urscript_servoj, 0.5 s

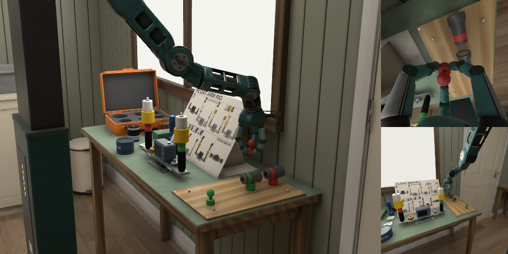R joints 11 33 43 39 -55 110, 582 -43 122, 0 0 -100, -75 -66 -1, 22, tips 0 -20 151, 16 10 152, -17 10 151. Torso joints 836. Base. Camera -346 -1297 635, 46 85 -27, 88 -48 0
servoj([0.1994, 0.5680, 0.7439, 0.6805, -0.9602, 1.9204])
rq_move(217)
set_thumb([0.000, -0.020, 0.151])
set_index([0.016, 0.010, 0.152])
set_middle([-0.017, 0.010, 0.151])
set_torso([0.836])
set_base([0.000, 0.000, 0.0000])

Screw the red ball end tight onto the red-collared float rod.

servoj([0.1230, 0.4818, 1.1600, 0.5504, -1.2762, 2.0900])
rq_move(243)
set_thumb([0.000, -0.008, 0.146])
set_index([0.002, 0.000, 0.145])
set_middle([-0.002, 0.001, 0.144])
set_base([0.000, 0.000, -0.0005])
